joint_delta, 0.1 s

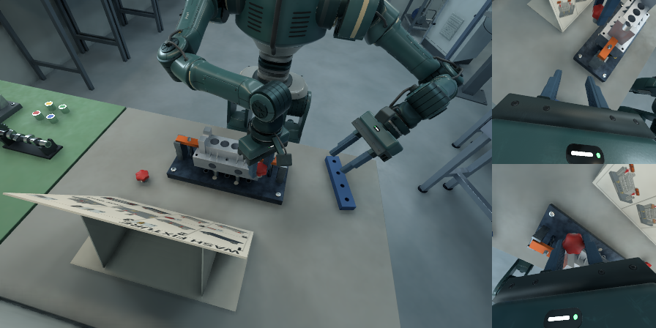R joints 74 0 -73 67 -111 99 14, 500 50 152, -1 0 -100, 76 -65 -1, 35. L joints 23 64 -20 116 -91 69 -30, 443 242 188, 31 -57 -76, -88 -47 -1, 46. Torso joints 503. Base. Camera 863 77 618, -62 -11 -78, -24 97 6

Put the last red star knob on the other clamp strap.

R498496496590513523530465 B500500500
